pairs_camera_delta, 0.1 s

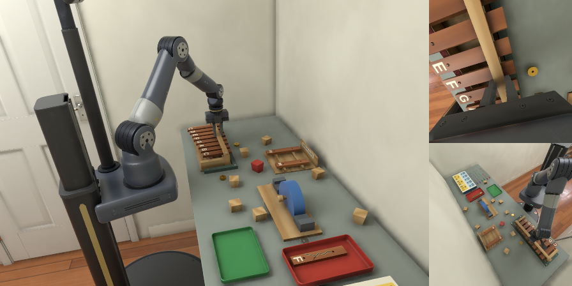R 19 -46 1546, 8 89 45, 98 -15 11, 21. Base. Camera 737, -9 -89 -45

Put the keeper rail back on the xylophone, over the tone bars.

position x=+1 y=+2 z=+1 grip=-9 | base forward=+0 left=+0 turn_left=+0.0
